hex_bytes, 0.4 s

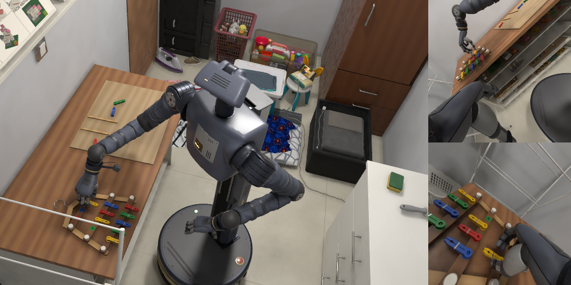R -354 1563 1005, 0 100 -1, -34 -1 -94, 27, tips 15 26 125, 21 68 123, 5 67 124, -14 56 121, -21 39 60. L 128 1587 898, 0 100 0, 94 0 -35, 96, tips 15 12 123, 21 -106 124, 4 -106 125, -13 -107 122, -28 -104 102. Base. Camera 1622, 8 74 66, 99 -11 0

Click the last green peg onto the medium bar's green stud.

7064927527E98078E5C0880380F7FA8007F28137F87F380880A7C27E7800800800800800800800800800000800800800800800800800800800800800800800800800800800800
